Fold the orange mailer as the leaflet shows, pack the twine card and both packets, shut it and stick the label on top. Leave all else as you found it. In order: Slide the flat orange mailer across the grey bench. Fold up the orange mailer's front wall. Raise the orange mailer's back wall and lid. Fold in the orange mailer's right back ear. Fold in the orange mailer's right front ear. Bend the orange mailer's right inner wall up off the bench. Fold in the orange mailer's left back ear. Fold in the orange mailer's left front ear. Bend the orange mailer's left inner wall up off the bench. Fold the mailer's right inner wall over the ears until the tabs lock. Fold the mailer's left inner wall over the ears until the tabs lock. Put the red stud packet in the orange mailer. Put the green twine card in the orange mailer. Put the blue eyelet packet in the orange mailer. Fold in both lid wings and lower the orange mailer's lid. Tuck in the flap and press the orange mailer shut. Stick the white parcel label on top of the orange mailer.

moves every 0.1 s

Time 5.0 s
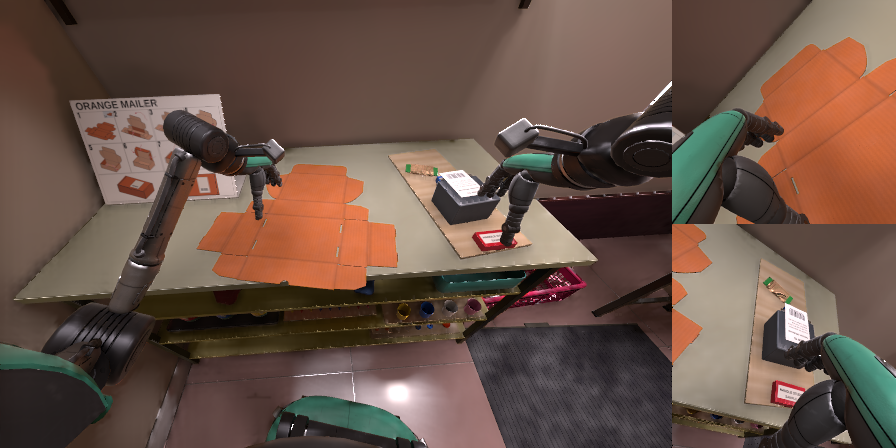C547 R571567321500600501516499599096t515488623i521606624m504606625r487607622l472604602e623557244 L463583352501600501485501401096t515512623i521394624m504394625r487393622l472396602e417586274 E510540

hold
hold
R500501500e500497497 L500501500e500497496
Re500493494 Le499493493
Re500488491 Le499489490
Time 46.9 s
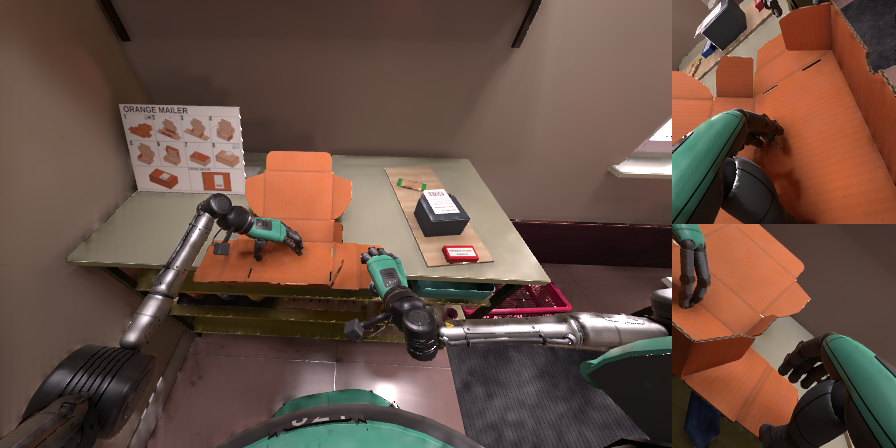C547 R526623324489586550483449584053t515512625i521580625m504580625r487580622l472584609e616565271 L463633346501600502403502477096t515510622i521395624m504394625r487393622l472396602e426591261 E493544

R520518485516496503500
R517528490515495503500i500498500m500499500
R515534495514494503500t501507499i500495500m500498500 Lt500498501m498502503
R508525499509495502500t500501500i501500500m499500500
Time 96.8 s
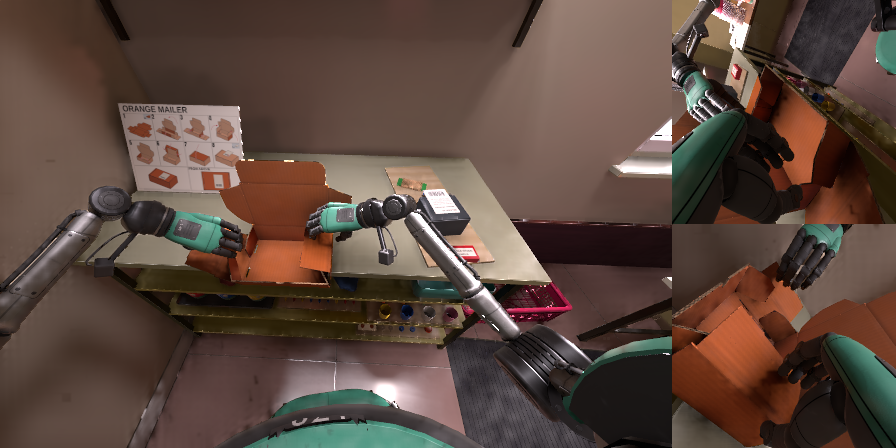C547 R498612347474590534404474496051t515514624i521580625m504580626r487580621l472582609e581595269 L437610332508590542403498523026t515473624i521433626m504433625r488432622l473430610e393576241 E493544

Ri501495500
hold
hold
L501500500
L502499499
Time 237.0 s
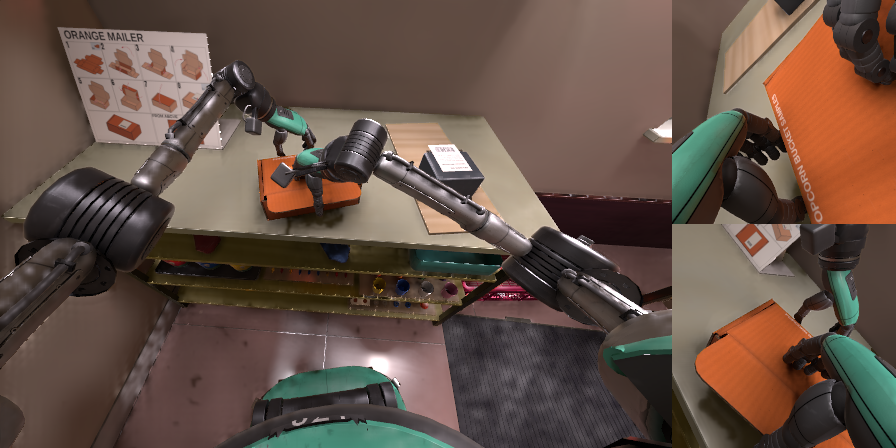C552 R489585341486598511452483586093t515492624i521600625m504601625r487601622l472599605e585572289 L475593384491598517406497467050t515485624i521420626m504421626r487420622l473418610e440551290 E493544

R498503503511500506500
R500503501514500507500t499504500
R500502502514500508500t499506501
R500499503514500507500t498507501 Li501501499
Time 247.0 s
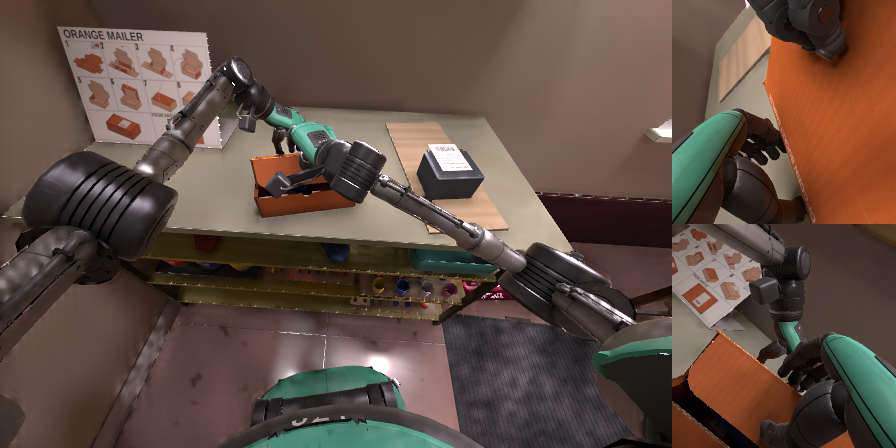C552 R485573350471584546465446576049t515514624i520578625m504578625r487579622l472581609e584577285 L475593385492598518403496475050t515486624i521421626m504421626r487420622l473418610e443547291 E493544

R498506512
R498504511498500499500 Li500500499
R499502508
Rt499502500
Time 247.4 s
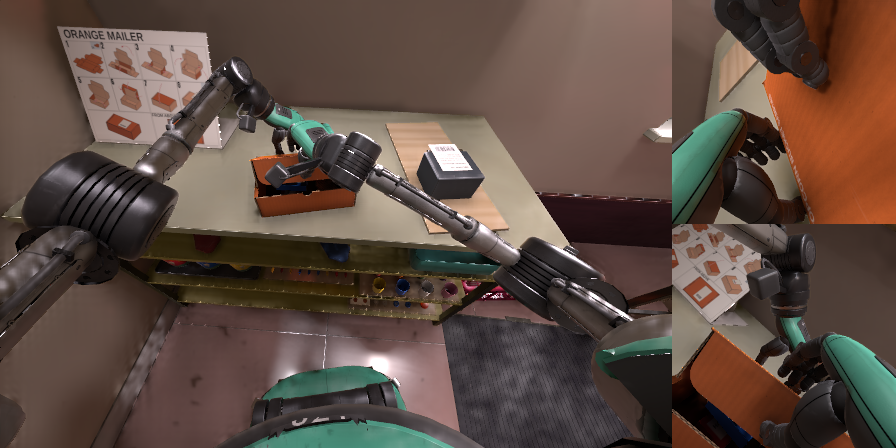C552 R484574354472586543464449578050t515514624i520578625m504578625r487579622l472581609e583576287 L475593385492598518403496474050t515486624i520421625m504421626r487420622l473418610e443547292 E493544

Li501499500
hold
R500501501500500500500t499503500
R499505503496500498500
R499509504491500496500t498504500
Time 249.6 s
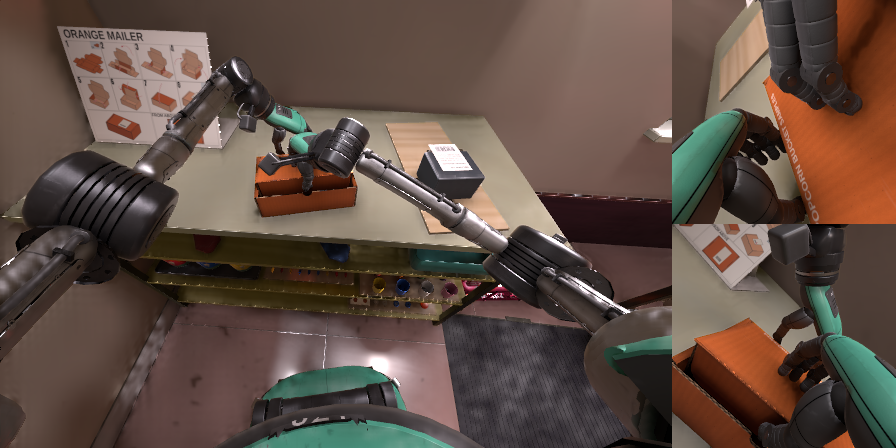C552 R484584352483596522460473588056t516511624i521581625m504584625r487577622l472579610e578574290 L475593385492598518403496474049t515486624i521422625m504421626r487420622l473418610e443547291 E493544

R500507495481500492500r500505500
R499507498481500492500t499504500i500499500m500499500r500502500l500501500 Li500499501
R498509500482500492500t500511499i500497500m500497500r500498500l500498500
R498510500486499494500t500519498i500493500m500494500
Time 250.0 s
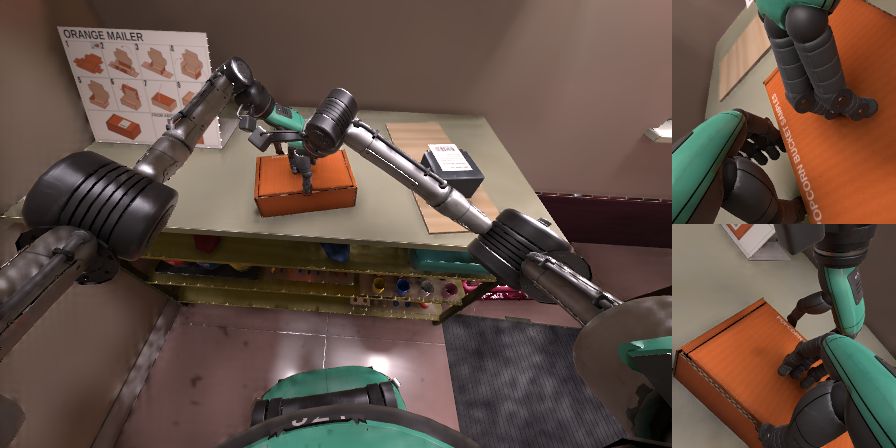C552 R484586352493600499459497591053t515515624i521579625m504586625r487579622l472581609e572570295 L475593385492598518403496474050t515486624i521420626m504421626r487420622l473418610e443547292 E493544

R499510499490499496500
R500508499t500495500i500503500r500502500l500503500
R501507498m501494501 L500499500
R501501497498500499500m501494501 L499495503503500501500
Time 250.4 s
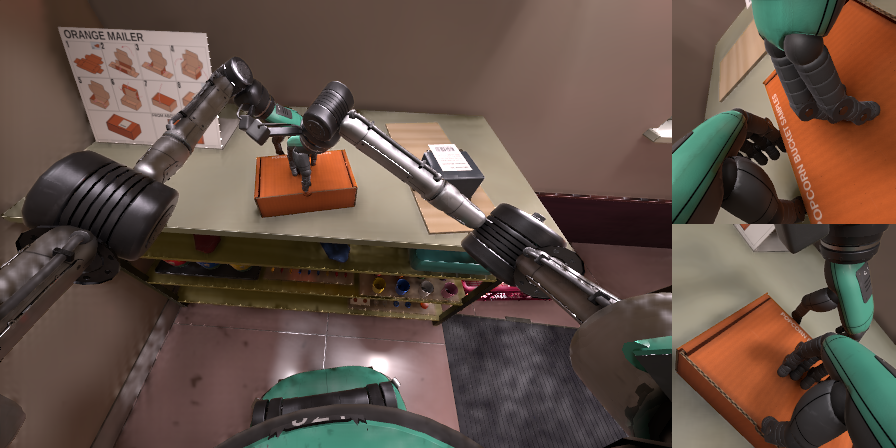C552 R484586352494600495458502591051t515516624i521580625m504584624r487580622l472583610e569568297 L475593385492598518403496474050t515486624i521420626m504421626r487420622l473418610e443547292 E493544

R501494497m501493501 L499488506506500501500
R500485498m500494501 L499478505508500502500
R499477499m500499500 L499470502508500502500
R499482499m500502500 L499477500506500502500
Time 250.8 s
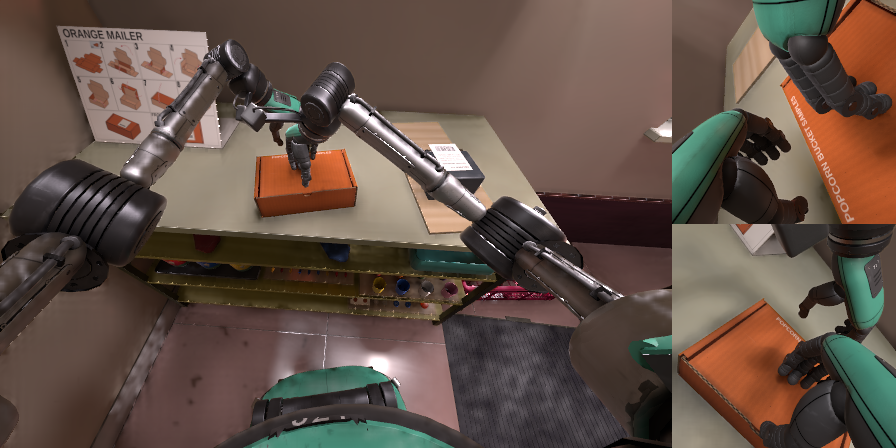C552 R484580351495600494458503591051t515514624i521581625m504578625r487580622l472583610e568566298 L474583387489595528403496474050t515486624i521420626m504421626r487420622l473418610e439549290 E493544

hold
hold
hold
hold
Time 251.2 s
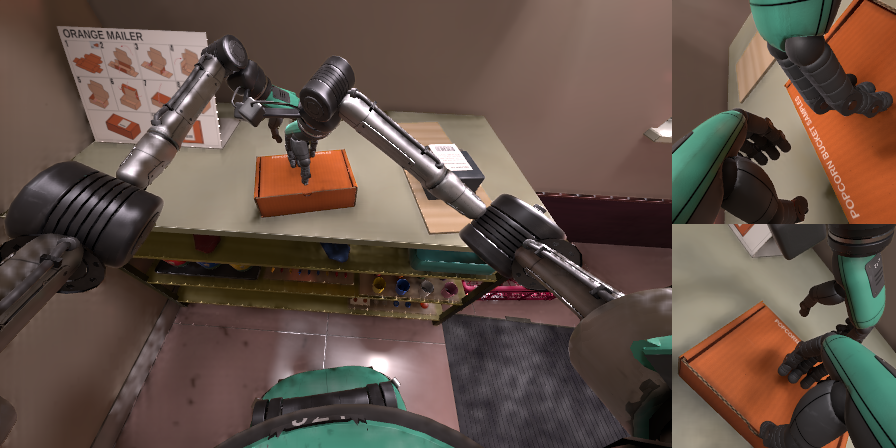C552 R484580351495600494458504591052t515514624i521581625m504580625r487580622l472583610e568566298 L474583387488595529403496474050t515486624i521420626m504421626r487420622l473418610e438549290 E493544

hold
L501499499
hold
L501499500
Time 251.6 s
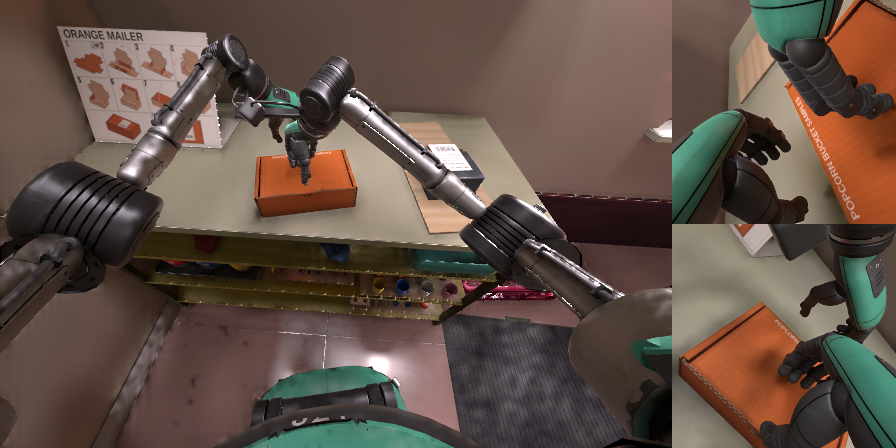C552 R484580351495600494458504591052t515514624i521581625m504580625r487580622l472583610e568566298 L475583387488595529403496474050t515486624i521420626m504421626r487420622l473418610e438549290 E493544

hold
hold
hold
L485500498t500495501i500505500m500505500r500505500l500504500
L471500496t500491499i499505499m500503499l500505500
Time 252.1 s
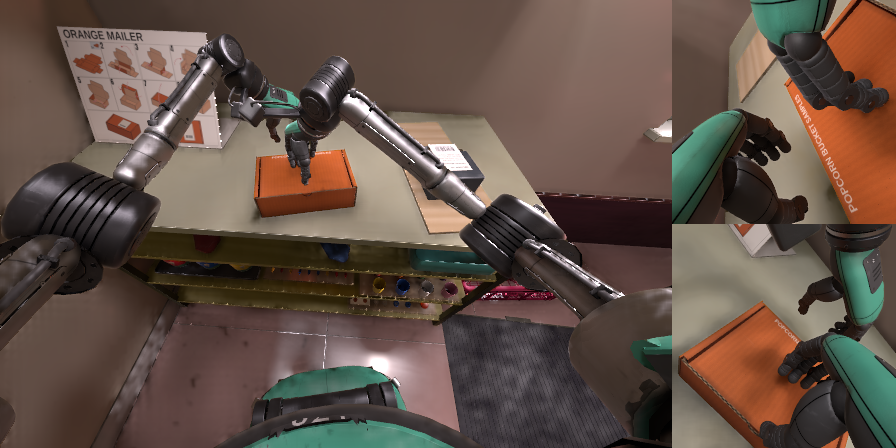C552 R484580351495600494458504591052t515514624i521581625m504580625r487580622l472583610e567566298 L471583387488595529403496474046t515484625i521423626m504423626r487422622l473420610e437549290 E493544

L462500495t500498500i500502500m500502500r500502500l500500499
L465500496t500496499i500503499m500502499r500502500l500502500
L477499498t501487498i500508499m500505499
Lt500497500i500502500m500501500
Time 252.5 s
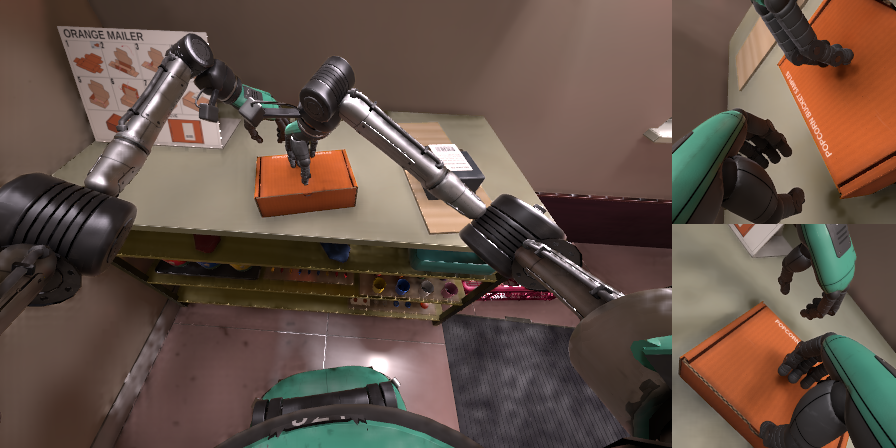C552 R484580351495600494458504591052t515514624i521581625m504580625r487580622l472583610e568566298 L460583385489595529403496474031t516474623i521429625m504427624r487425622l473423609e430551288 E493544

L500500499t499504501i500498501m500500501
Li500496501
hold
Lt500502500
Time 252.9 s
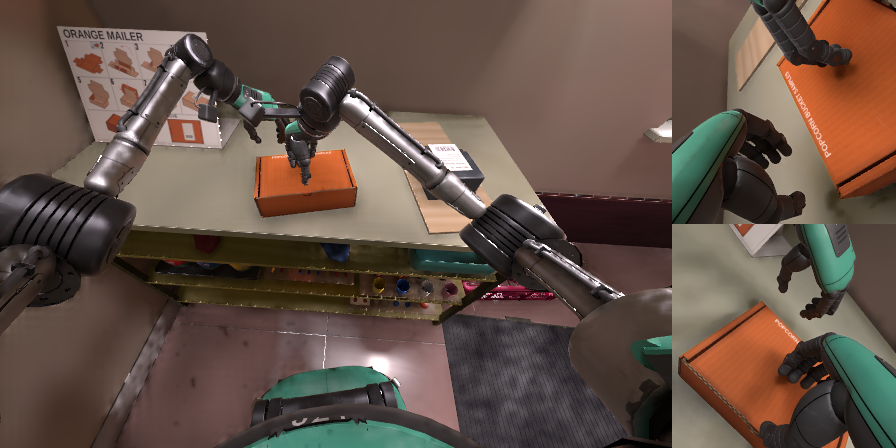C552 R484580351495600494458504591052t515514624i521581625m504580625r487580622l472583610e568566298 L460583385489595529403496474040t515481625i521426626m504426626r487425622l473423609e429551288 E493544

B503493499
B509480497
B515465494
B520454492
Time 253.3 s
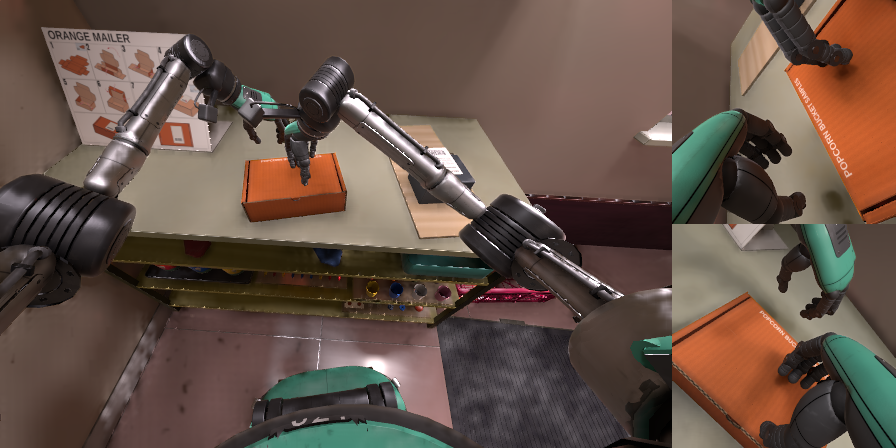C552 R484579351496600494458504591052t515514624i521581625m504580625r487580622l472583610e566566298 L460583385489595529403497474040t515481624i521426626m504426626r487425622l473423609e428551287 E493543

B523446491
B525443491
B524445491
B521452492
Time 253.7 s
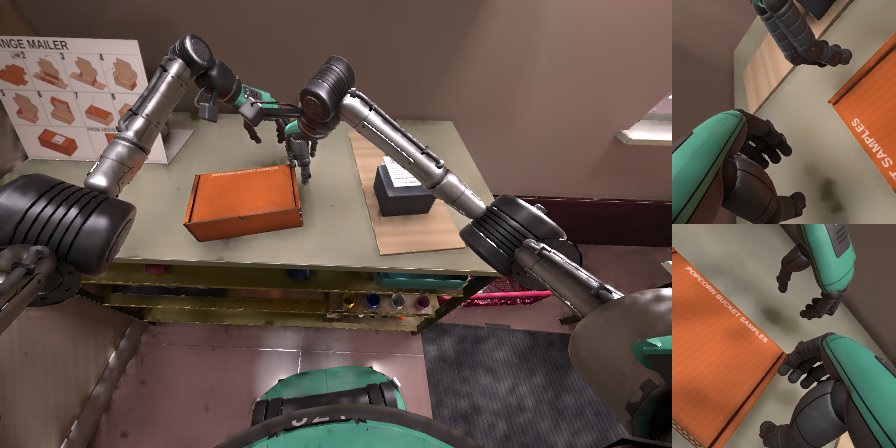C552 R484580351495600494458504591052t515514624i521581625m504580625r487580622l472583610e564566297 L460583385488595529403496474040t515481624i521426626m504426626r487425622l473423609e426551286 E493544

B517461493
B511474495
B505488498
hold
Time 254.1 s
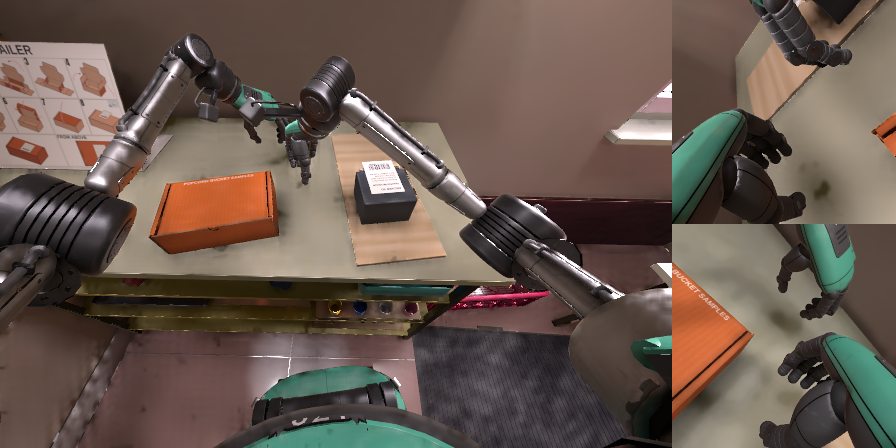C552 R484580351495600493458504591052t515514624i521581625m504580625r487580622l472583610e567566297 L459583385488595528403495474040t515481624i521426626m504426626r487425622l473423609e428551287 E493544

hold
hold
hold
L503500501
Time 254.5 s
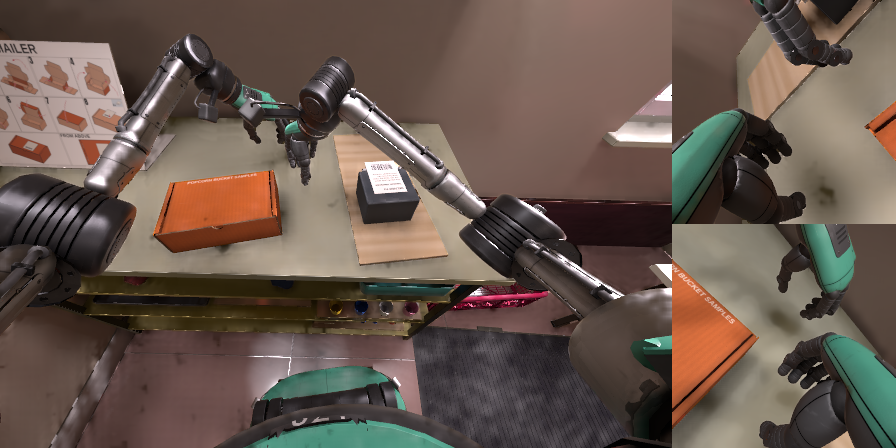C552 R484580351495600494458504591052t515514624i521581625m504580625r487580622l472583610e567566298 L460583385488595529403496474040t515481624i521426626m504426626r487425622l473423609e429551287 E493544

hold
hold
hold
R519495508495502498500t500505500i500495500m500495500r500495500l500496500 L485497489497500499500
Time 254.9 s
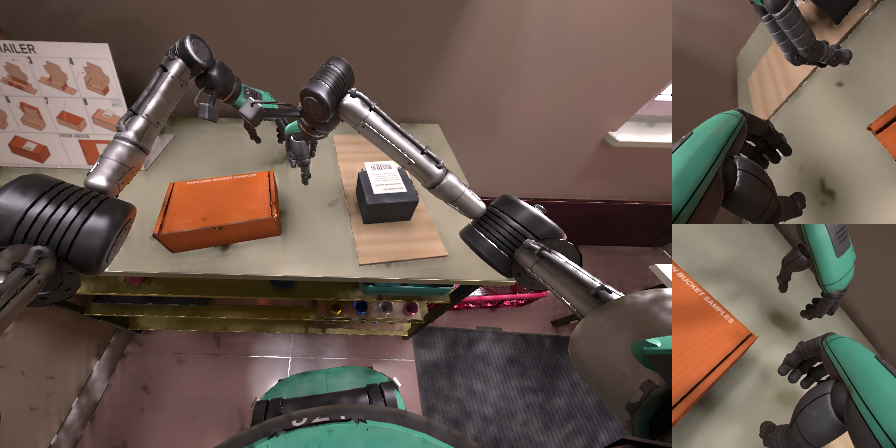C552 R484580351495600493458504591052t515514624i521580625m504580625r487580622l472583610e568566298 L460583385489595529403496474040t515481624i521426626m504426626r487425622l473423609e430551288 E493544

R539490516489504496500l500491500 L471495479495500498500
R550487521486506494500i500495500m500495500r500495500l500496500 L461493474493499498500
R549488520485506494500t499504500i500495500m500495500r500495500l500496500 L461493473493500498500
R549487521486505494500i500495500l500498500 L461493473493500498500
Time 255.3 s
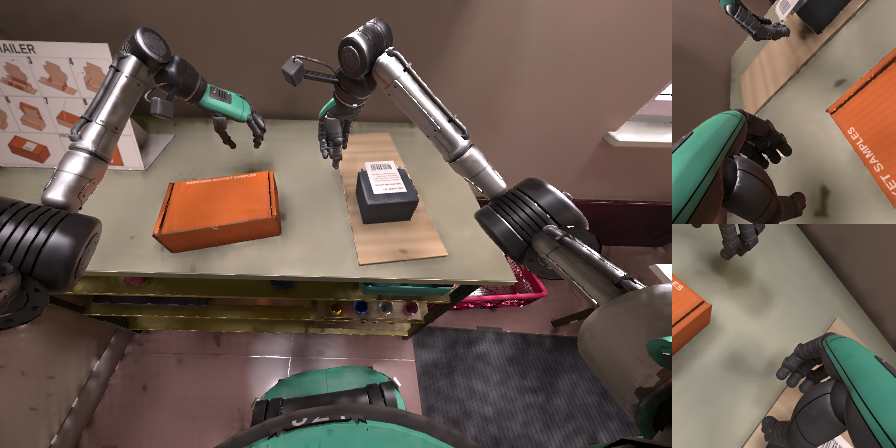C552 R504575359502597474466525591039t515519624i521574625m504573625r487574622l472576610e571560301 L445580374492598520403497474040t515481624i521426626m504426626r487425622l473423609e420554283 E493544

R549488521486505494500t500503500 L462494473492500498500
R549488520486505494500i500499500 L462493473492499498500
R548490520486506494500t501509499i500496499m500497499 L462493473492499498500
R544496519485505494500t500499500i500499500m499500500 L462493473492500498500
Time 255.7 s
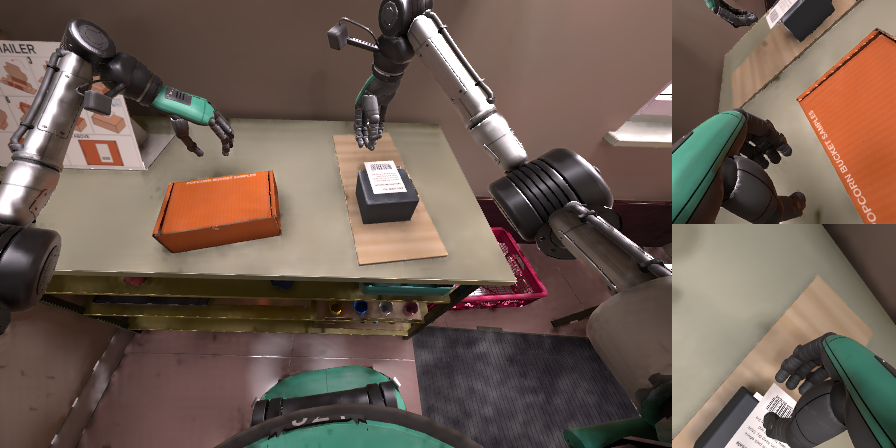C552 R524570367506589455476545586030t515525624i521570625m504570625r487572622l472575610e572551304 L430578363495599510404497473040t515481624i521426626m504426626r487425622l473423609e410555277 E493544

R538506517484504495500t500505500i500497500m500499500 L462493473493500498500
R524522512483502495500t499497501i500502501m500501501 L463494474493500498500
R510535508484501496500m500501500 L466494476493500498500
R502529504489500497500i500502500 L477496484495500498500
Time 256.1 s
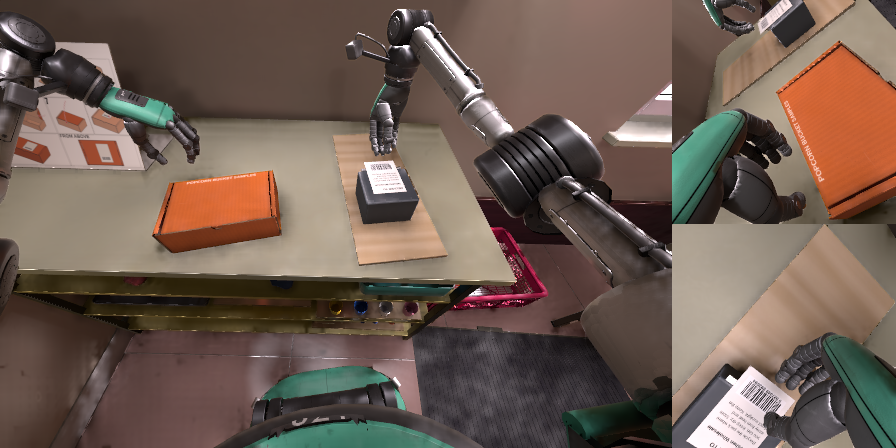C552 R532579370510575435481566573033t515523624i521571626m504571625r487572622l472574610e564542307 L416575352498600501404498474040t515481624i521426626m504426626r487425622l473423609e404554272 E493544

Rt500499500 L490498493
L499500498499500500500
hold
hold
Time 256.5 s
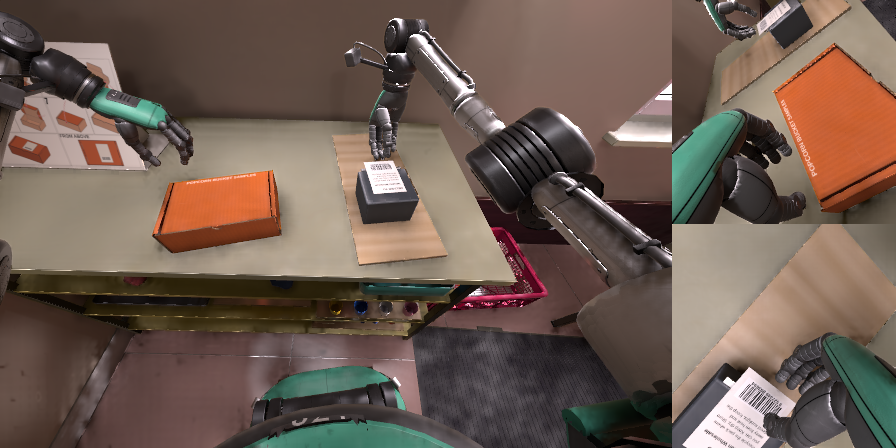C552 R533580371511574434482567572034t515522624i521571625m504571625r487572622l472574610e560541307 L415575351498600500404498474040t515481624i521426626m504426626r487425622l473423609e402554271 E493544

hold
hold
L500500501
hold
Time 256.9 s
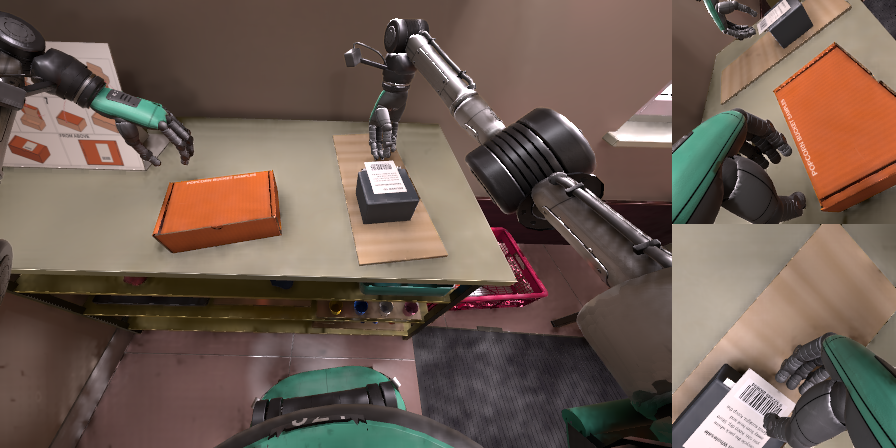C552 R533580371511574434482567572034t515522624i521571625m504571625r487572622l472574610e561541307 L415575351498600500404498474040t515481624i521426626m504426626r487425622l473423609e403553272 E493544

hold
L500500499
hold
R500503499
R500508499
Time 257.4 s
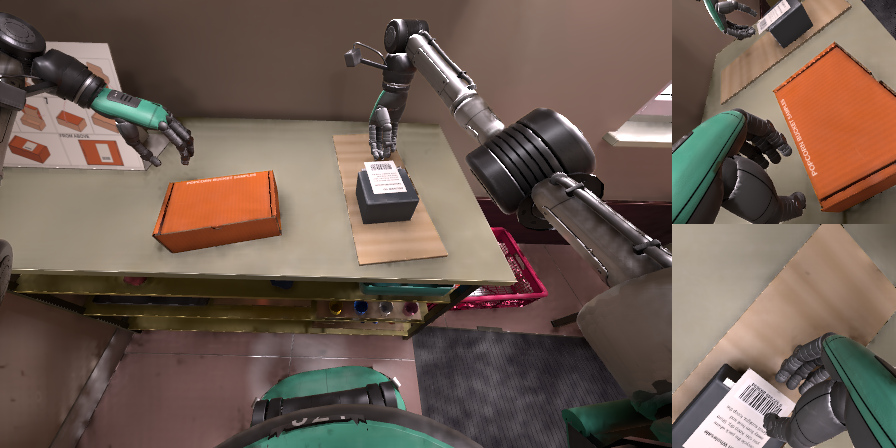C552 R533581371511574434482567572034t515522624i521571625m504571625r487572622l472574610e561541307 L415576351498600500404498474040t515481624i521426626m504426626r487425622l473423609e403553271 E493544

R500511497
R501508492
R502505486
R503502484
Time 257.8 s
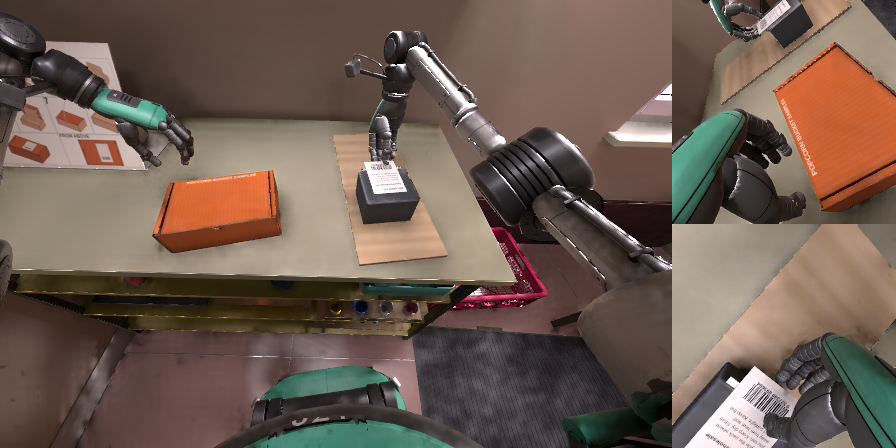C552 R533584368511575434482566573034t515522624i521571625m504571625r487572622l472574610e565547306 L415576351498600500404498474040t515481624i521426626m504426626r487425622l473423609e403553271 E493544

R502500486
hold
hold
R500499500
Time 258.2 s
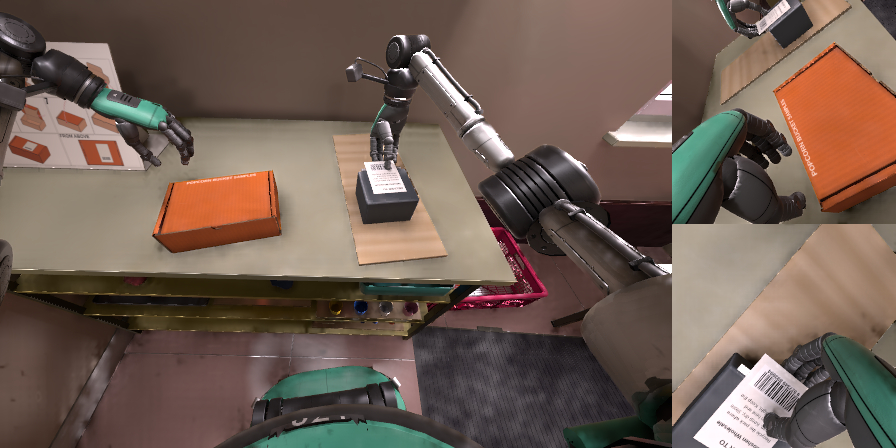C552 R533585364511575434482566572034t515522624i521571625m504571625r487572622l472574610e569550304 L415576351498600500404498474040t515481624i521426626m504426626r487425622l473423609e403553271 E493544

hold
hold
hold
Rt500502500i500498500m500498500r500497500l500499500
R500499501t500505500i500495500m500495500r500494500l500496500
